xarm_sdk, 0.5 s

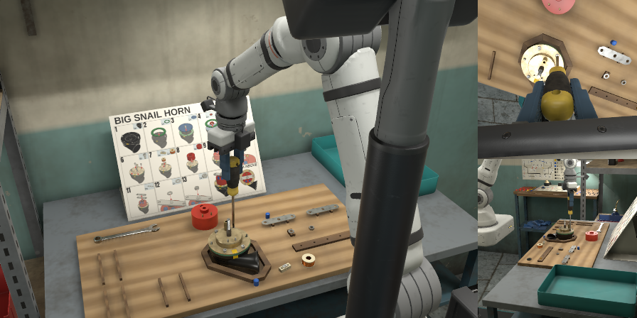R 551 97 1097, -1 1 -100, 44 -90 -1, 31. Base. Camera -400 420 1704, 82 -29 -50, -34 -94 -1
arm.set_servo_cartesian([551.1, 96.6, 1096.9, -179.5, 0.1, 26.2])
arm.set_gripper_position(242)
base.move(0.0, 0.0, 0.0)

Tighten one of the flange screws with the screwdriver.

arm.set_servo_cartesian([550.5, 96.6, 1104.1, -179.6, 0.0, 74.7])
arm.set_gripper_position(167)
